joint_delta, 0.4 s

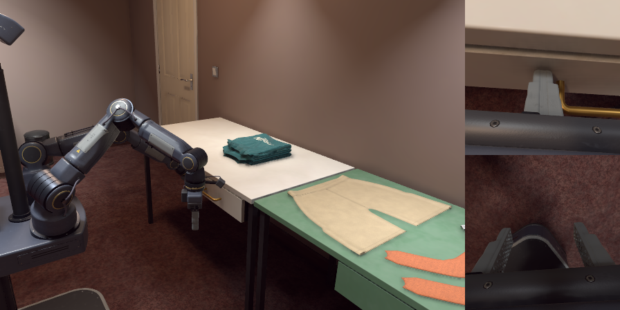R joints -21 56 -84 87 -134 -69 149, 462 -430 862, 0 0 -100, -50 -87 0, 70. L joints -16 83 -33 51 9 4 6, 800 130 720, 75 1 -66, 1 -100 0, 0. Torso joints 433. Base. Camera -54 -1399 1491, 53 78 -33, 83 -56 2

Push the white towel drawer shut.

R501501501499500500501500 L512518497451501516502501 B500500500
